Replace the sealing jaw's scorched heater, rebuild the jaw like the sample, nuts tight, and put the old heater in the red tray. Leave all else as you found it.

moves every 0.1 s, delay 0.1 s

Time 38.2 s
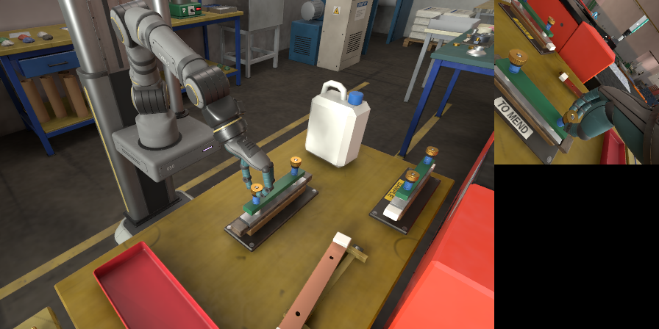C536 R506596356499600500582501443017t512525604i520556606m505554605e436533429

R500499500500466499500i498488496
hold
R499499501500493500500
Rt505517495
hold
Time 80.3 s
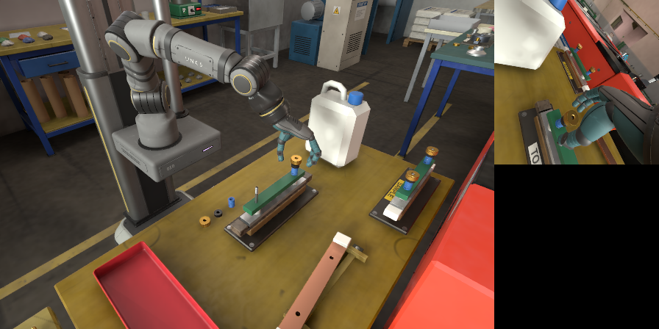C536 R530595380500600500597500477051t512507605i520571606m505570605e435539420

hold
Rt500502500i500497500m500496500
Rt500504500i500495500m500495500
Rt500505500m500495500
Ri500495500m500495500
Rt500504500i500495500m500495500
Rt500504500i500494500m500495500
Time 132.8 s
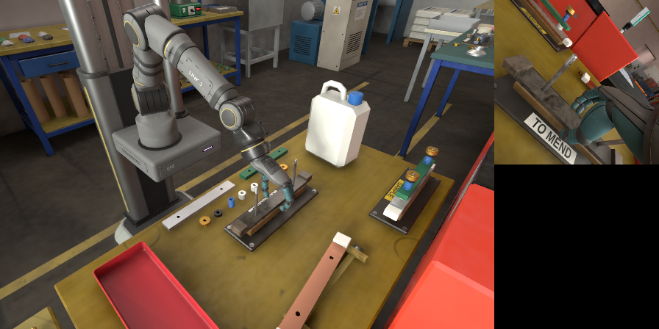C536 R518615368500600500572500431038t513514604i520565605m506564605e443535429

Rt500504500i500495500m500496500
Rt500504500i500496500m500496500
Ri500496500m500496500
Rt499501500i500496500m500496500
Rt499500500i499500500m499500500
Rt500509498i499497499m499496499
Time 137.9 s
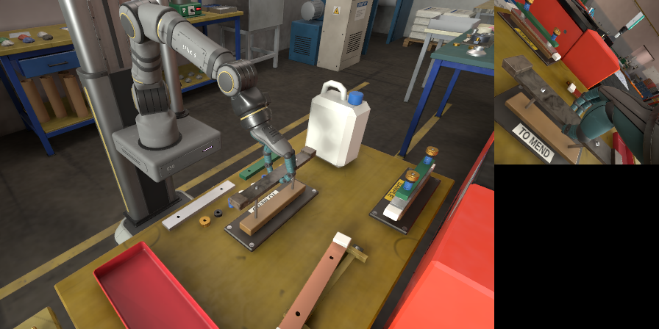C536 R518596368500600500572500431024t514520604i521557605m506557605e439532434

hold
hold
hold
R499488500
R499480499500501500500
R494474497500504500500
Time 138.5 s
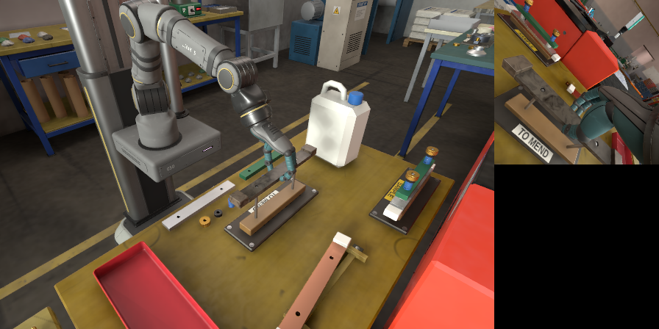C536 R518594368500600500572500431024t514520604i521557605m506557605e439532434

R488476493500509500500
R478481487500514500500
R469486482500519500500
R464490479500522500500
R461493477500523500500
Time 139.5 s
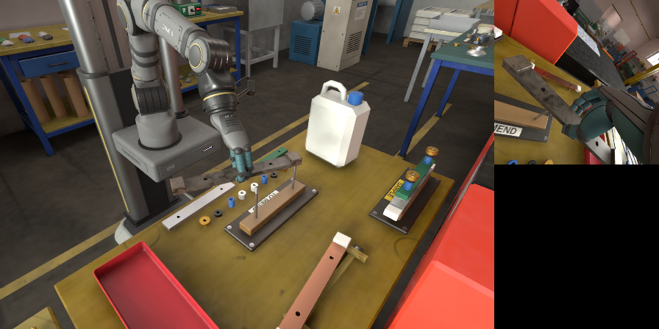C536 R496585355500600500533500406024t514520604i521557605m506557605e436529439

R463505479500522500500
R470507483500518500500
R479508488500514500500
R489506494
hold
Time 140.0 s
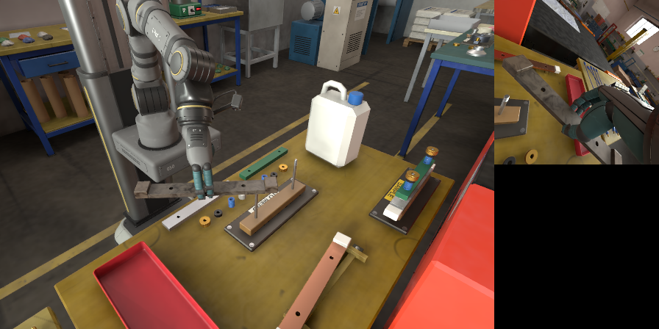C536 R482588347501600501504500400024t514520604i521557605m506557605e436530438

hold
hold
B501500500
B509500500
B524501500
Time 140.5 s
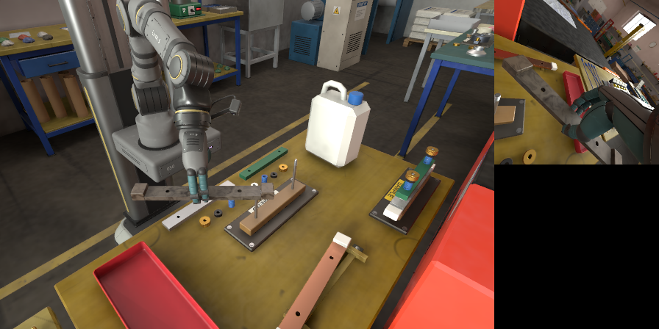C536 R481589346501600500501500400024t514520604i521557605m506557605e436530438

B539502500
B550502500
R501498499 B553502500
B549502501
B539502501
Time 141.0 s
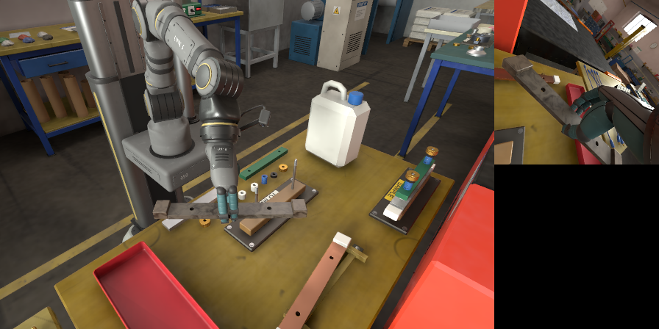C536 R494589335501600500501500400024t514520604i521557605m506557605e451530424

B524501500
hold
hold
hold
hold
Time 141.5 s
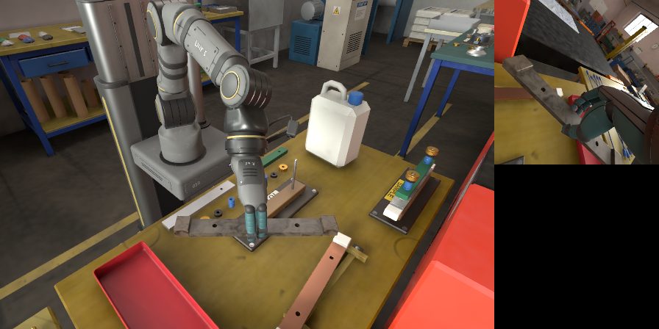C536 R505589325501600500501500400024t514520604i521557605m506557605e460530417

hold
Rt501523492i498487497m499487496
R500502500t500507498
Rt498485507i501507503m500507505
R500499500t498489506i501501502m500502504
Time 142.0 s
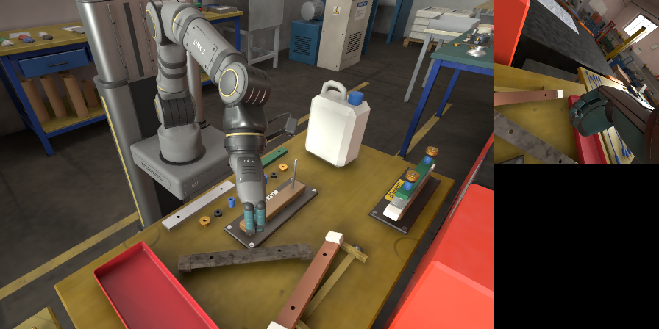C536 R505589326501600500501500400000t515541598i519548603m505545601e460530417

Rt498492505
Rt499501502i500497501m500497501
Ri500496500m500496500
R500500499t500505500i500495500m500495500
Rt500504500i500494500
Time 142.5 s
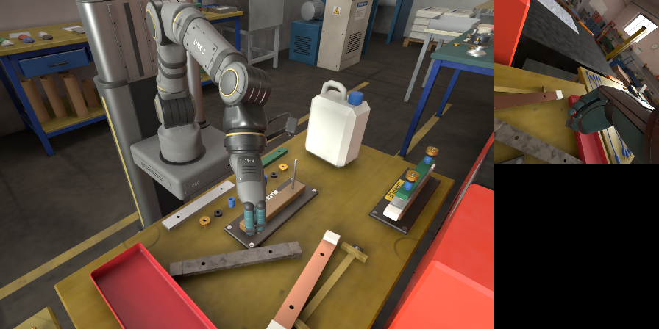C536 R505588326501600500501500400002t513533605i520548606m505546605e460530417

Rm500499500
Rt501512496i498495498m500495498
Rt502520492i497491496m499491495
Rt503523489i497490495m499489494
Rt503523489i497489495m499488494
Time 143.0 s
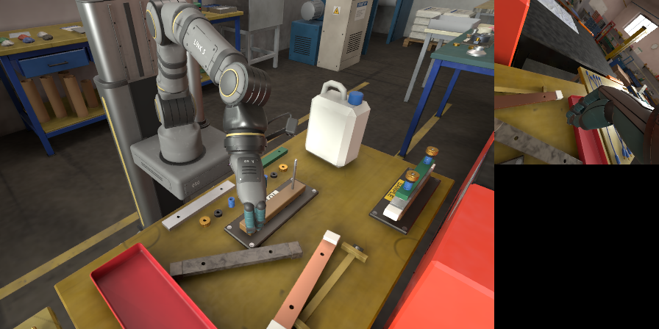C536 R505588325501600500501500400000t513538604i520543605m505542605e460530417

Rt503521489
Rt503519489i498490495m500492495
Rt502516491i499491496m500493496
Rt501513492i499492497m499494497
Rt498507495i498496498m498497498
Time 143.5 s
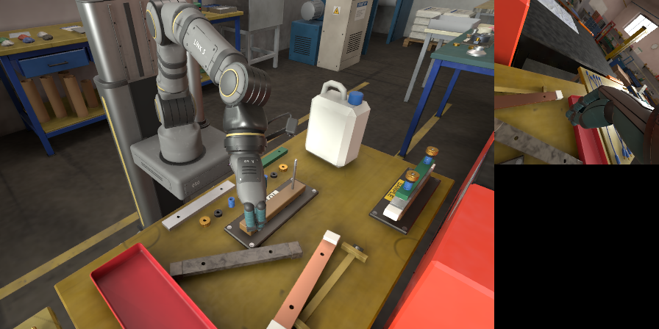C536 R505588325501600500501500400000t515542603i522543605m506539604e460530417

Rt498505496i498497499m498498499
R498502501500499499500t499499499i499499500m501501500
R493507505501498497500t498489503i501506502m501510503
R487516509501495495500t498474504i502519503m500520503
R481531514503491491500t497466503i501524501m499527503
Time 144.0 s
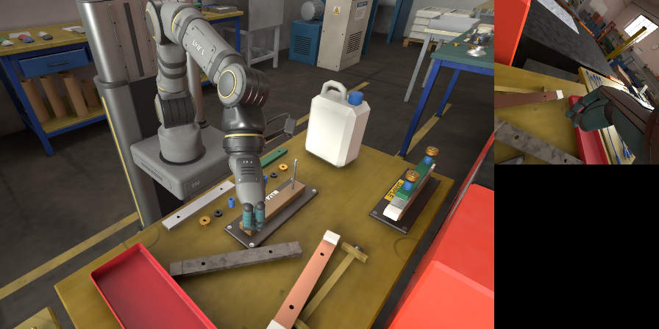C536 R504589326502600500502500400000t513544600i522543605m504538603e459529418

R478543515504488488500t497470502i500519500m500521502
R481550512504487487500t499484500i499511499m501514500
R487547507503489488500t501494500i498505499
R493537503i498502499
R497525501
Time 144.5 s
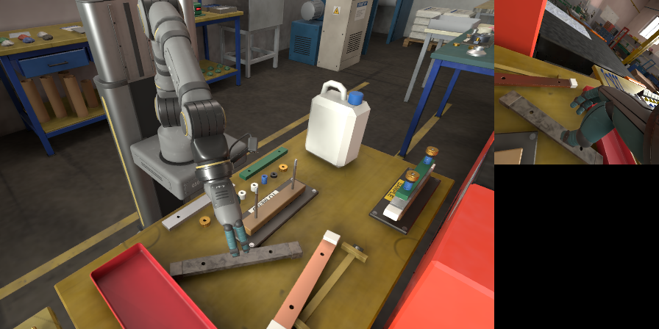C536 R497606331516598507518504402042t511511603i522567606m504566606e454528420

R499513500500499499500
hold
R500501500t501501501i499499500
hold
hold
R501509500
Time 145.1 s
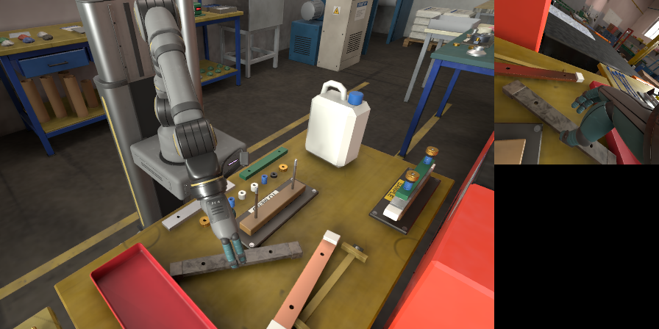C536 R497612332519598508521503402043t512511604i520567606m505567606e453529417

R501518500
R501523500
R500522500
R500515500499500501500
hold
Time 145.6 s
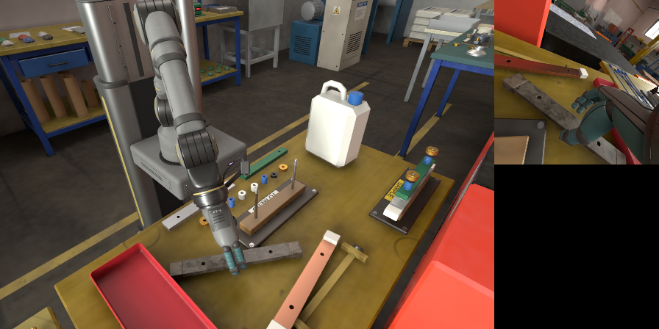C536 R497619332519598508521504402042t512512604i520567606m505567606e454530414

hold
R500500500500500500500
hold
hold
hold
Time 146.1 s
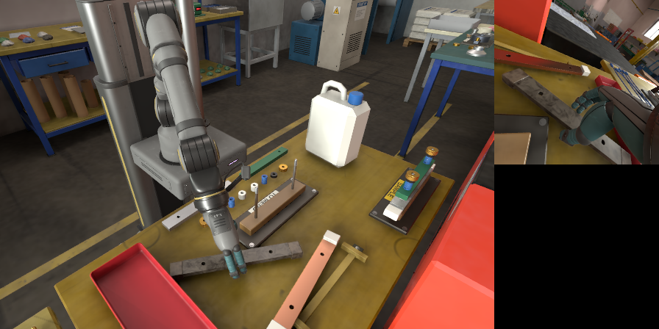C536 R497621332519598507521503402042t512512604i520567606m505567606e454530413

Rt500505500i500495500m501495500
hold
Ri500494500m500494500
Rt500504500i500494500m500494500
Rt500504500i500493500m500494500
Rt500504500i500493500m500494500
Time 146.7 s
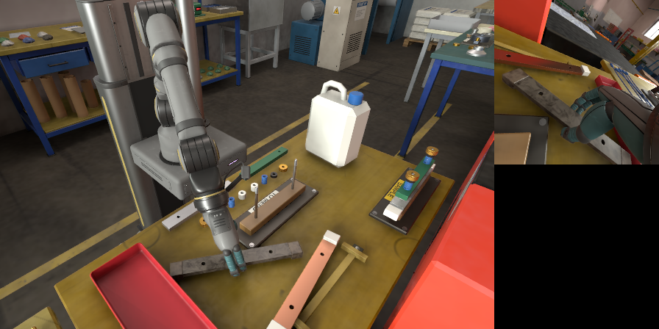C536 R497621332519598507521503402031t513517605i520560606m505561606e454530413

Rt500499500i500499500m500494500
Rt500505499i500496499m500497499
Rt501514497i499492498m500494497
Rt502522494i499489497m499491496
R501493500t502523493i499488496
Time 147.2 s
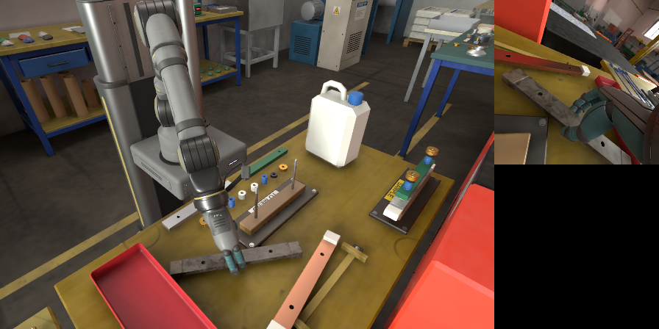C536 R497621332519598507521503402026t513518604i520557606m506557606e454530413

R502482500t502523493i499487496m499489496
R501471498500503500500
R496462495500509500500i498487496
R489461489500515499500
R481467483500520500500
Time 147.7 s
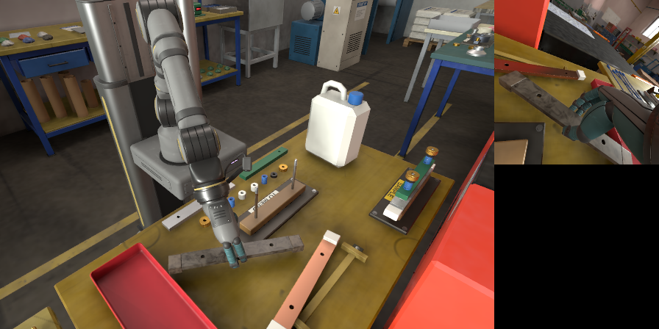C536 R497614332519598507518503402024t512519604i521556606m505557606e455529417

R475474478500523500500
R471481475500524500500
R470484474500525500500
R470487473500525500500
R471489473500525500500
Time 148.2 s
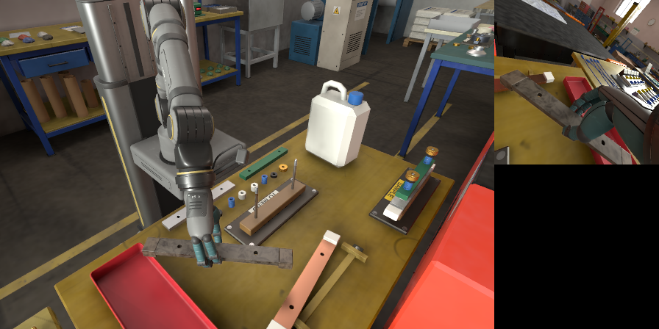C536 R487603323521598501486504401024t512519604i520556606m505557606e456529418

R471490472500525500500
R471492473500525500500
R470494473500525500500
R471497473499524500500
R472500474499523500500
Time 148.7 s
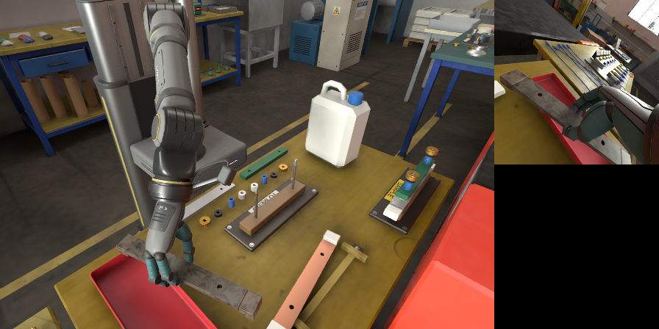C536 R475600311520598494451504413024t512519604i520556606m505557606e459532412

R477505479499519500500
R486510487500513500500
R494510495
R499506499
hold
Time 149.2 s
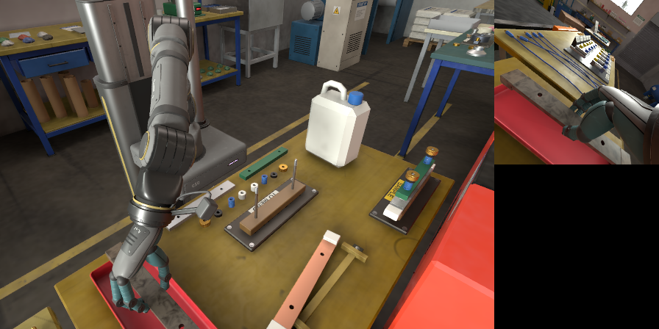C536 R467603303518598489431504427024t512519604i520556606m505557606e462537404

hold
hold
hold
Rt504523493
hold
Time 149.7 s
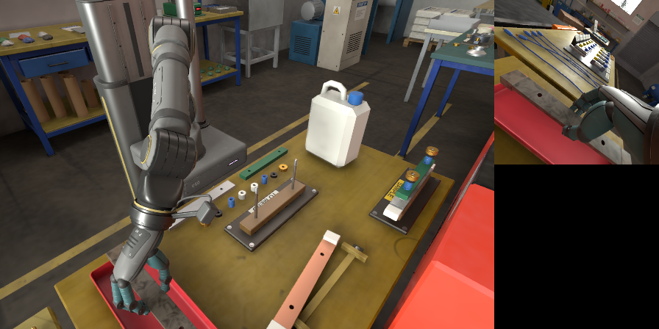C536 R467604303518598489431504428024t512519604i520556606m505557606e463537404

R500498501
hold
hold
hold
R499507500499500499500
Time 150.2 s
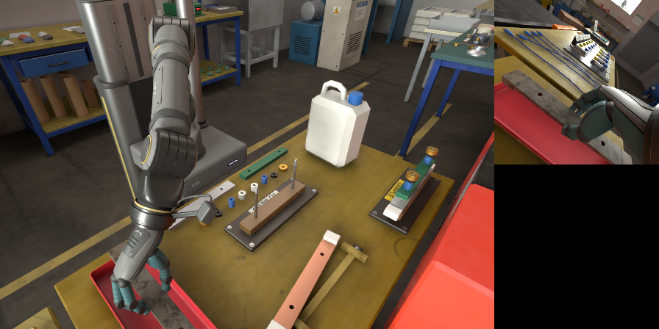C536 R467604303518598489431504428024t513519604i520556606m505556606e463537404

R498517500499499499500
R498529500499499499500
R499534500e502507491
R500530500e502507491
R500523501
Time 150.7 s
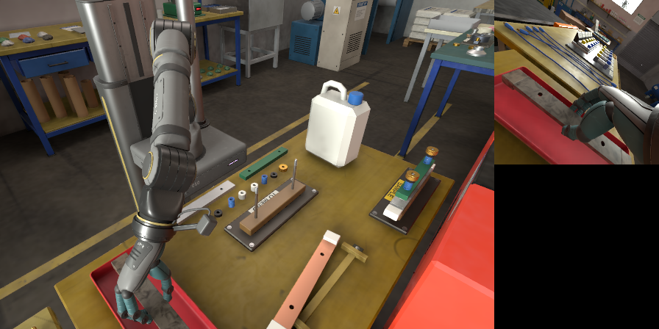C536 R466612303519597488432504427024t513519604i520556606m505556606e463538402

R500512501
R500506501
hold
hold
hold
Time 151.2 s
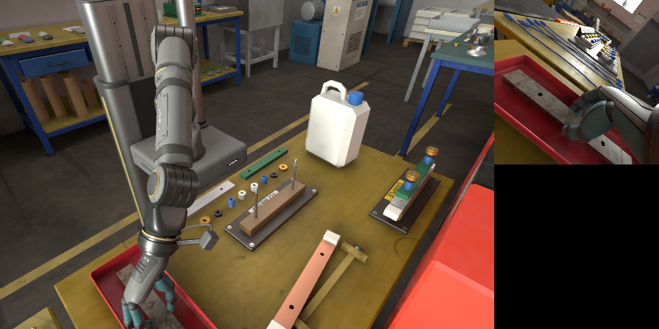C536 R466619303519597488432504427024t513519604i520556606m505556606e464540400

hold
R499499500
R499500500
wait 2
R500500500t502518495i498490497m500492497
Rt500506499i499497499m500497499
Rt500499500i500501500m500501500
Rt500499500i501501500
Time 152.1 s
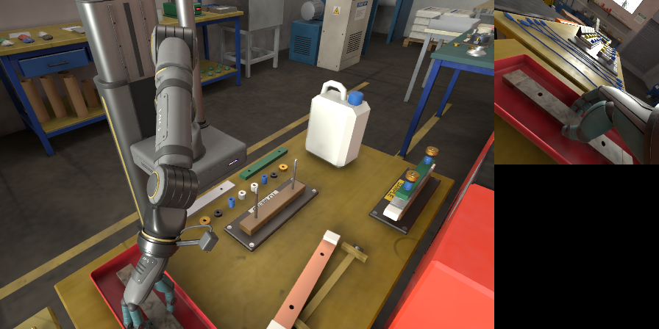C536 R466620303519597488432504427027t513518605i520557606m505557606e464540400

Rt500499500i501502500m500502500
Rt500498500i500502500m500503500
R500499500t500495500i500507500m500507500
R500496500t500493500i500509500m500508500
R500485500t500496500i500507500
R500473500t500499500
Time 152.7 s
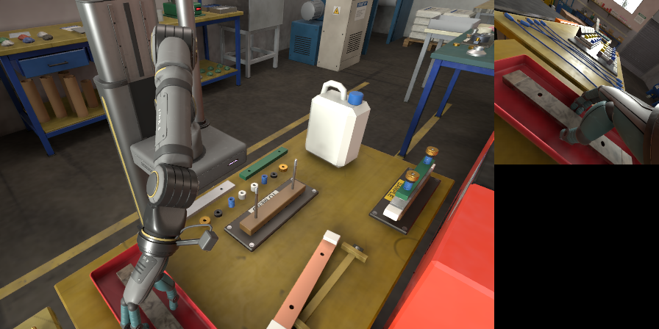C536 R466619303519597488432504427040t513512605i520565606m505565606e464540400

R500464500
R502463501500498500500
R509469502500492501500
R519479505499485503500
R526487507499480504500
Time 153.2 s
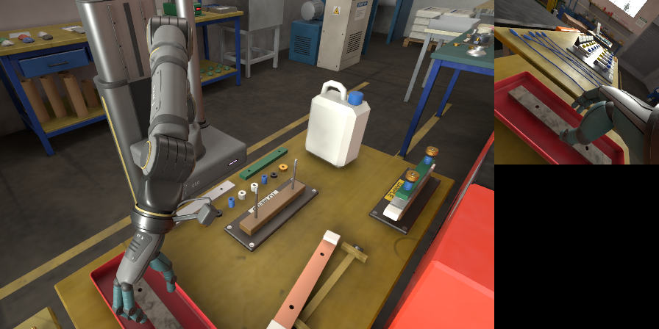C536 R468606303519598488435503424042t513512605i520567606m505567606e462537404

R531493508499477504500
R532495508499476504500
R533497508499476504500
R532497509499476504500
R532498508499476504500
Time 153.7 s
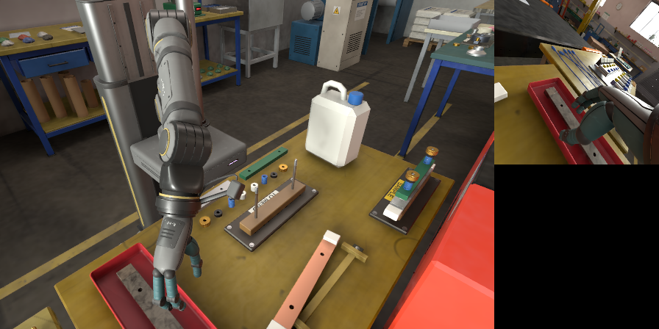C536 R480603307516598492464499407042t513512605i520567606m505567606e461534408

R532499509499476505500
R533500509499476504500
R533500509499476504500
R533499508499476504500
R533500508499476504500
